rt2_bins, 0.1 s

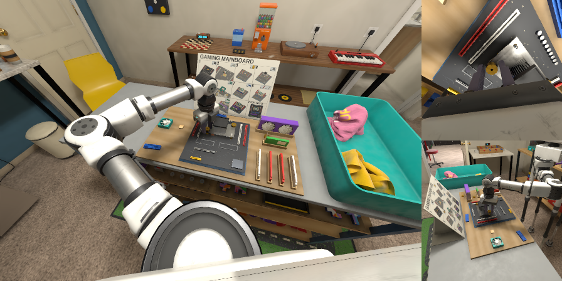R 715 -43 886, 0 0 -100, 61 -79 0, 32. Base. Camera 246 -8 1370, 63 -7 -77, -11 -99 0

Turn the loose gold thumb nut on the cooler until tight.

0 128 128 128 128 128 163 168 128 128 128
